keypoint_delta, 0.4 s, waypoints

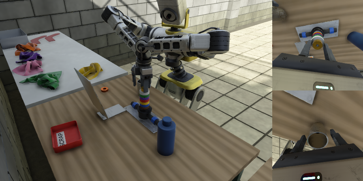R 18 574 1038, 0 100 0, -95 0 31, 83. L 25 467 819, 0 100 0, 24 0 -97, 42. Base. Camera 644, -2 51 86, 100 3 0

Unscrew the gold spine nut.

R500500500500500500500500500 L500501499447500512553500489 B500500500
